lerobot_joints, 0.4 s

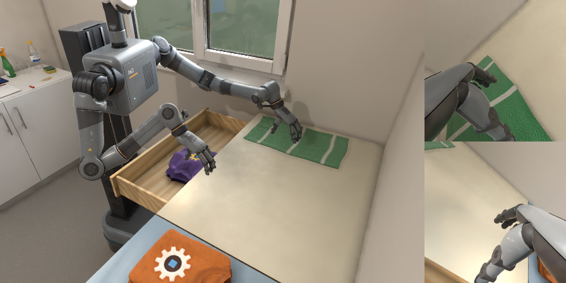R joints -1 27 -29 138 -7 -96 47, 451 -183 241, 4 -2 -100, 98 -21 4, 96, tips 17 -13 122, 29 106 123, 6 107 124, -18 107 121. L joints 43 29 -31 74 38 -61 14, 727 177 197, 1 -1 -100, -95 31 -1, 96, tips 16 13 122, 29 -103 124, 6 -107 125, -18 -107 121. Torso joints 603. Base. Camera 789 -938 911, -29 77 -57, 94 34 -2
{"right_j1.pos": -1.1, "right_j2.pos": 26.5, "right_j3.pos": -29.4, "right_j4.pos": 138.0, "right_j5.pos": -7.0, "right_j6.pos": -96.4, "right_j7.pos": 47.4, "right_grip.pos": 100, "right_thumb_x.pos": 17.0, "right_thumb_y.pos": -12.6, "right_thumb_z.pos": 121.7, "right_index_x.pos": 29.1, "right_index_y.pos": 105.8, "right_index_z.pos": 123.2, "right_middle_x.pos": 5.6, "right_middle_y.pos": 107.2, "right_middle_z.pos": 124.1, "right_ring_x.pos": -18.0, "right_ring_y.pos": 107.1, "right_ring_z.pos": 121.0, "left_j1.pos": 42.5, "left_j2.pos": 29.5, "left_j3.pos": -31.0, "left_j4.pos": 74.2, "left_j5.pos": 37.7, "left_j6.pos": -61.5, "left_j7.pos": 13.5, "left_grip.pos": 100, "left_thumb_x.pos": 16.5, "left_thumb_y.pos": 13.0, "left_thumb_z.pos": 121.7, "left_index_x.pos": 28.8, "left_index_y.pos": -103.0, "left_index_z.pos": 124.5, "left_middle_x.pos": 5.6, "left_middle_y.pos": -107.2, "left_middle_z.pos": 125.0, "left_ring_x.pos": -18.0, "left_ring_y.pos": -107.5, "left_ring_z.pos": 121.4, "t1.pos": 603.0, "forward.pos": 0.0, "left.pos": 0.0, "turn_left.pos": 0.0}

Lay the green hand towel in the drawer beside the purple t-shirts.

{"right_j1.pos": -1.1, "right_j2.pos": 26.5, "right_j3.pos": -29.4, "right_j4.pos": 138.0, "right_j5.pos": -7.0, "right_j6.pos": -96.4, "right_j7.pos": 47.4, "right_grip.pos": 100, "right_thumb_x.pos": 16.9, "right_thumb_y.pos": -12.5, "right_thumb_z.pos": 121.7, "right_index_x.pos": 29.1, "right_index_y.pos": 105.2, "right_index_z.pos": 123.0, "right_middle_x.pos": 5.6, "right_middle_y.pos": 107.1, "right_middle_z.pos": 124.8, "right_ring_x.pos": -17.7, "right_ring_y.pos": 107.2, "right_ring_z.pos": 120.9, "left_j1.pos": 46.2, "left_j2.pos": 24.3, "left_j3.pos": -33.6, "left_j4.pos": 61.9, "left_j5.pos": 33.6, "left_j6.pos": -56.5, "left_j7.pos": 17.5, "left_grip.pos": 100, "left_thumb_x.pos": 16.5, "left_thumb_y.pos": 13.4, "left_thumb_z.pos": 122.0, "left_index_x.pos": 29.5, "left_index_y.pos": -106.6, "left_index_z.pos": 123.0, "left_middle_x.pos": 5.6, "left_middle_y.pos": -107.4, "left_middle_z.pos": 125.0, "left_ring_x.pos": -18.4, "left_ring_y.pos": -107.4, "left_ring_z.pos": 121.4, "t1.pos": 603.0, "forward.pos": 0.1, "left.pos": 0.0, "turn_left.pos": 0.0}
